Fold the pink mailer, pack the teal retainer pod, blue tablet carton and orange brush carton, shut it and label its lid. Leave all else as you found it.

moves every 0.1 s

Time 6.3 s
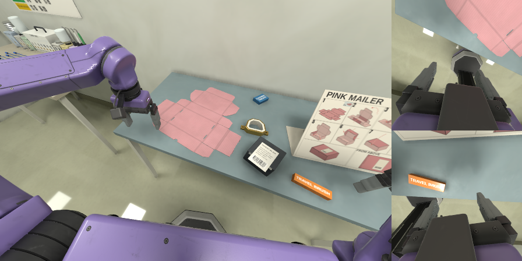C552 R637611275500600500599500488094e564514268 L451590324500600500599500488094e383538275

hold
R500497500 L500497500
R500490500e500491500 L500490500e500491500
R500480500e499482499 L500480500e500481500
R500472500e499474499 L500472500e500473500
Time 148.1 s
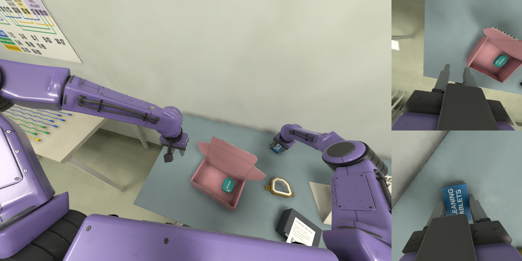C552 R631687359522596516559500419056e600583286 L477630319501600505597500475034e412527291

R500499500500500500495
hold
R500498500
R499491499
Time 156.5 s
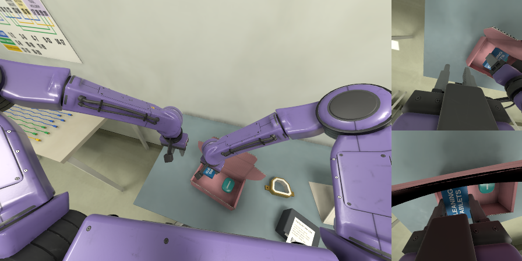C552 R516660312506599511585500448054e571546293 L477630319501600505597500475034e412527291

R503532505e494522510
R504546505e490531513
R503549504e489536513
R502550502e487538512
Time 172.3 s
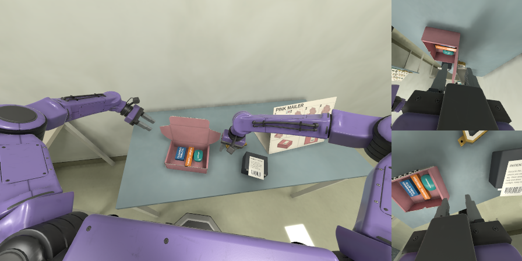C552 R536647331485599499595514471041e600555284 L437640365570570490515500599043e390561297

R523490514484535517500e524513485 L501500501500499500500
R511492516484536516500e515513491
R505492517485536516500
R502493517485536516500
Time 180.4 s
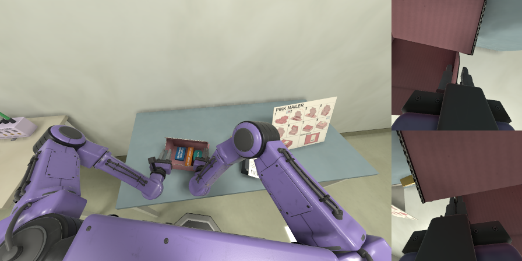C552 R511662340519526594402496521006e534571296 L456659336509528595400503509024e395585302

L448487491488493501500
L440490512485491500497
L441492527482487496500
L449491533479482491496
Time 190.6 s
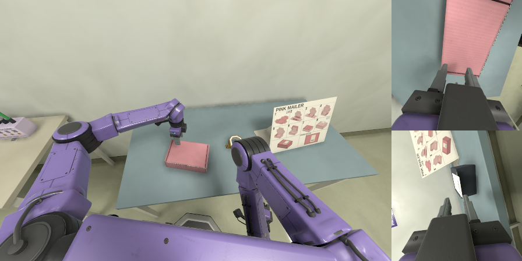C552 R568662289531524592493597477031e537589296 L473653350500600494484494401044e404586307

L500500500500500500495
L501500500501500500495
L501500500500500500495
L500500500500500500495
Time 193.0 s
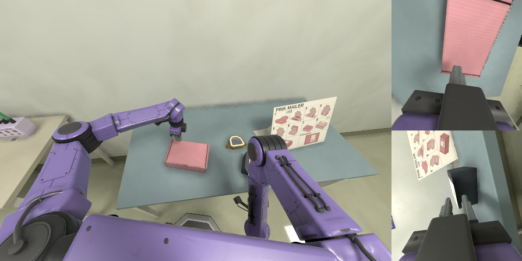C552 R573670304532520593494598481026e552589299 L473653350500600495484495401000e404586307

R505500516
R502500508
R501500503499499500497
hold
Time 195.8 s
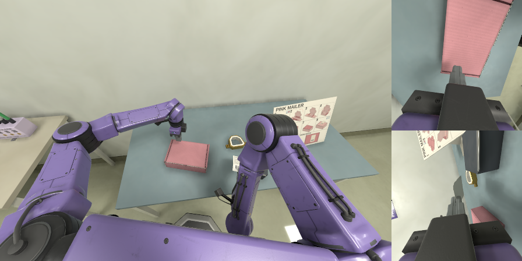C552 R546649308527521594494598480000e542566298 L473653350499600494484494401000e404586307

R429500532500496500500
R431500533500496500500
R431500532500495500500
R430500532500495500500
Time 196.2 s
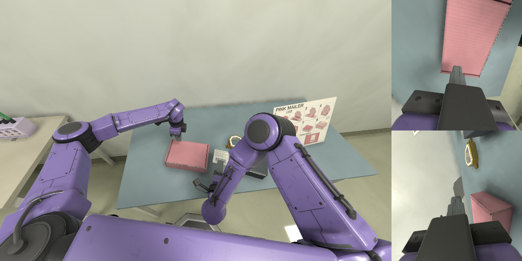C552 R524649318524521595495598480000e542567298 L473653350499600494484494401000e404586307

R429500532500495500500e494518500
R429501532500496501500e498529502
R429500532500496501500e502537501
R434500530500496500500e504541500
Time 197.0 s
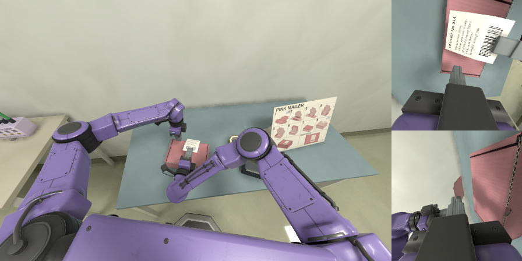C552 R489649334518521596497598480000e540583298 L473653350500600495484495401000e405586307

hold
hold
R499512499e501514498 L516504500
R498523498e503527496 L532508499
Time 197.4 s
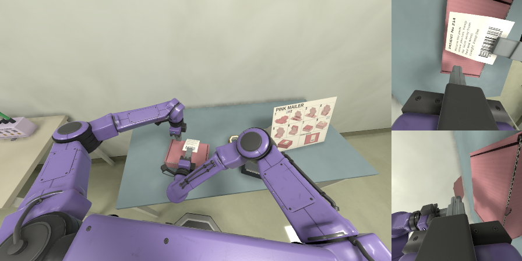C552 R489650334518521596497598480000e541583298 L474653350500600495484495401000e405586307

R499533496e505537494 L546513498500501500500
R500535495e505540492 L548517498
R500536493e505540490 L539526499
R498533491e505538488 L527533500501501500500
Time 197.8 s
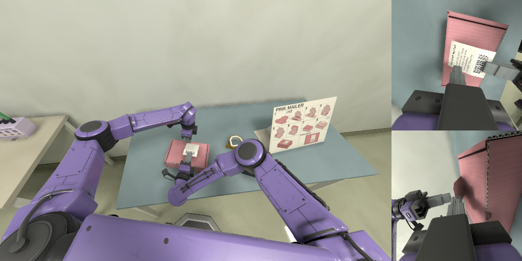C552 R488661333518521596497598480000e541596295 L488658350499600494483494402000e417590311

R498524493 L513534500
R499513495 L506528500
L501523499
L500519498
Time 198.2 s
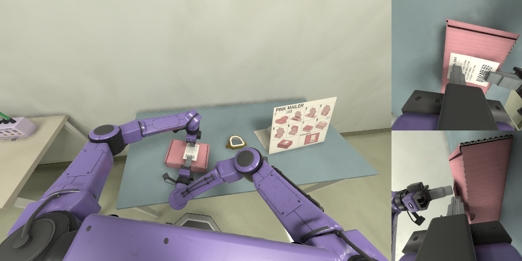C552 R488667331518520596497598480000e542603293 L492668350499600495482495402000e422595311

R500500500 L500513499
hold
hold
hold
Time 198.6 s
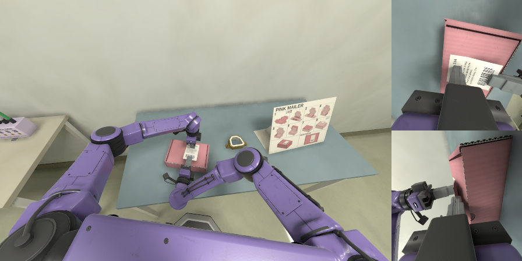C552 R489667331518520596497598480000e542603293 L492671350499600495482495402000e422596311

R500496501
R500493502500500500516
R500493502
hold
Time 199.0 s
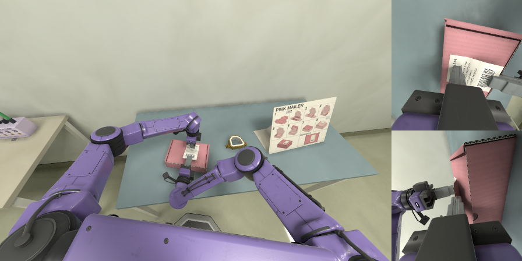C552 R489666332518521596496598480000e543602294 L492671350499600495482495402000e422596311

hold
hold
hold
R500499500
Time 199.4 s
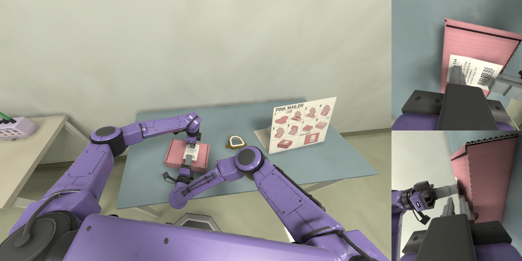C552 R489665332518521596497598480016e543602294 L492671350499600495482495402000e422596311

R499498494
R499497485 L499502499
R500493469e493495500 L499496496
R506490457500500500503e488489501 L498489491
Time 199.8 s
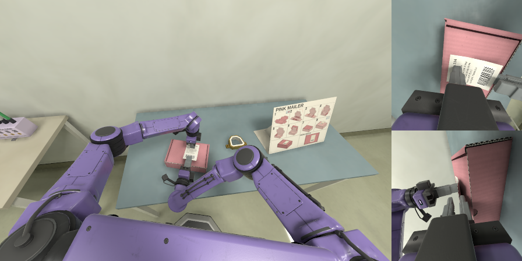C552 R488664327518520596497598480016e541600294 L492670350499600495482495402000e422596311

R523488458 L496491480
R542489466500500500511 L495496472
R558490477 L495507474
R565492484500501500511 L498513484
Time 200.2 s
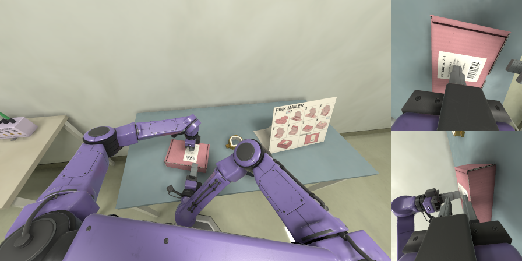C552 R498660315516521596496598479029e542593297 L491669343499600495482495402000e417596310

R567492488 L500512494
R564492489500501500510
R547494492
L500503499
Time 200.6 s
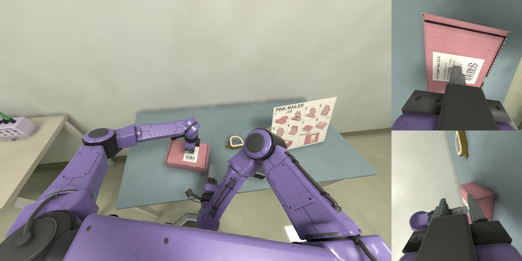C552 R518658311516521596496598479050e547584299 L490671341499600496482496402000e417597309

L499495496
L498489490
L496491479499500500500
L495497471
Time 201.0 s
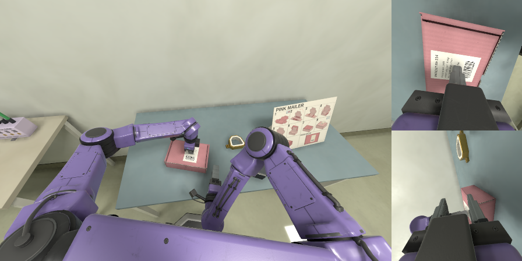C552 R521658311517521596496598479050e548583299 L490668338499600495482495402000e415595309

L496508473
L497513483
L499512493
L499507498
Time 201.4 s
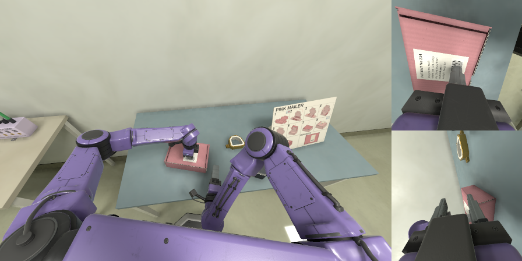C552 R521658311517521596496598479050e548583299 L489671332499600495482495402000e412597308

hold
L499501499
L496485500e494496499
L491466501
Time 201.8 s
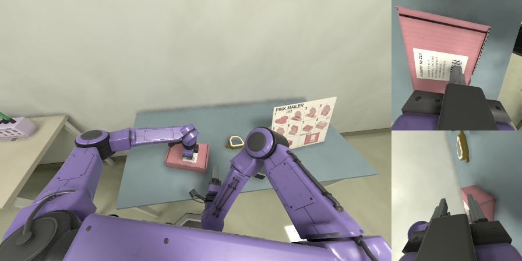C552 R521658311517521596496598479050e547583299 L488669331499600495482495402000e411597307

L476457505500500499500
L461460508501500498511
L447471510501500497500
L441478512501500497511
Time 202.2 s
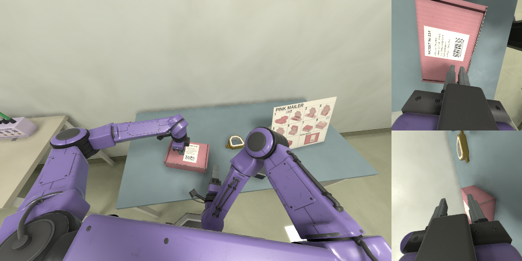C552 R521658311517521596496598479050e547583299 L476657334502600496482497402020e401591304

L439482513501500497500
L438483513501500497510
L438483513501500497500
L438483513501500497520
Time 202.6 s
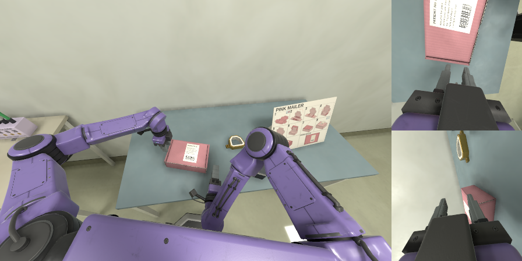C552 R521658311517521596496598479050e548583299 L456651338506600498482499402045e386585294

L438483513501500497500
L441484512
L458489508500500498500
L477494504
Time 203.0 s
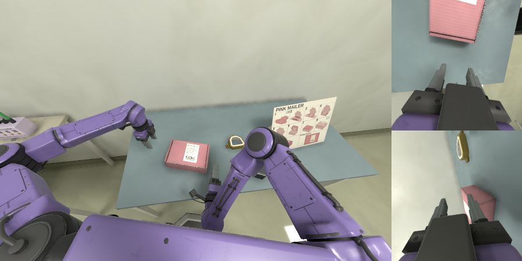C552 R521658311517521596496598479050e548583299 L438647342509600498482500402050e377581283

R501500500
hold
hold
hold
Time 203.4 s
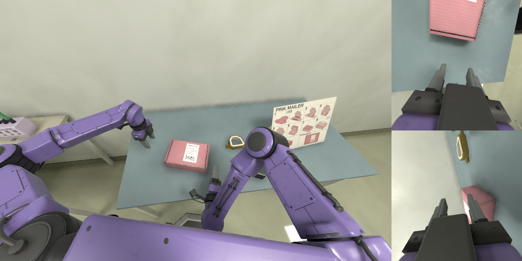C552 R521658311517521596496598479050e548583299 L437646342509600498482500402050e375581282

R514493495
R528485490500500500520
R540479486 L501500500
R541478485
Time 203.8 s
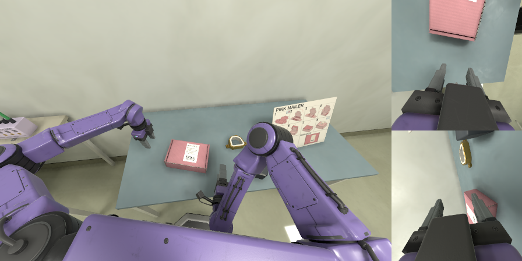C552 R529653308516521596496598479070e547577300 L437647342509600498482500402050e375581282

R530484489
R517491494
hold
R502499500
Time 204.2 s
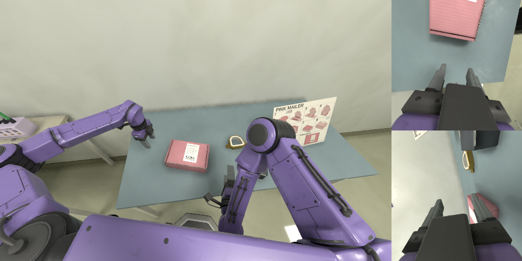C552 R535650306517521596496598479070e545572299 L438647342509600498482500402050e376581282

hold
hold
hold
hold
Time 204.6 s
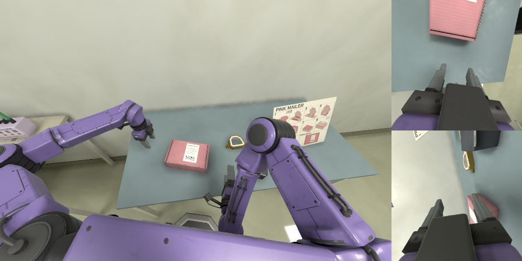C552 R535650306517521596496598479070e545571299 L437647342509600498482500402050e376581282

hold
hold
hold
hold
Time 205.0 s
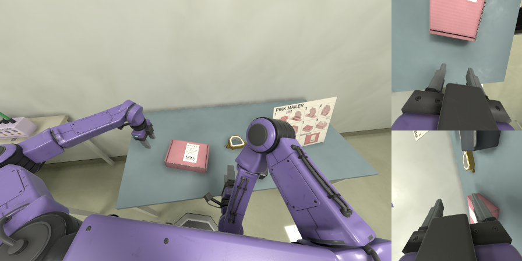C552 R535650306517521596496598479070e545571299 L437647342509600498482500402050e376581282

done
